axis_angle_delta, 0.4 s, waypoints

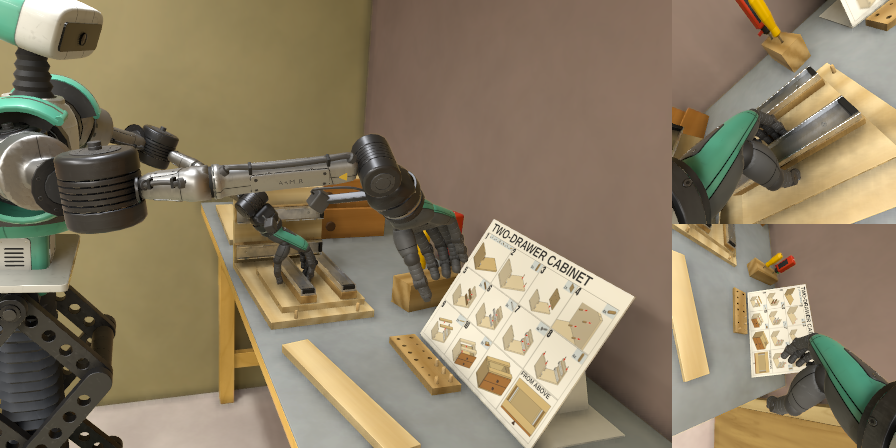R 594 -497 305, 33 -21 -92, 62 78 4, 64, tips 14 7 124, 21 86 126, 4 86 125, -13 87 122, -28 89 109. L 550 152 50, 0 0 -100, -100 -7 0, 55, tips 15 -12 124, 21 -82 126, 4 -82 125, -12 -83 121, -28 -85 109. Base. Camera 202 -1263 646, 29 91 -30, 96 -29 5

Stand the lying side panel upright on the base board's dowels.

right position: 0.0 0.0 0.0; rotation: -0.04 1.00 0.03 0.5; gripper: 6.5; thumb: 0.0 0.0 0.0; index: 0.1 0.0 0.0; middle: 0.0 0.0 0.1; ring: 0.0 0.1 0.0; little: 0.0 0.0 0.0
left position: 0.0 0.0 0.0; gripper: 4.5; thumb: 0.0 -0.5 0.0; index: 0.0 0.5 0.0; middle: 0.0 0.5 0.0; ring: 0.0 0.5 0.0; little: 0.0 0.6 0.0
base: 0.0 0.0 0.0
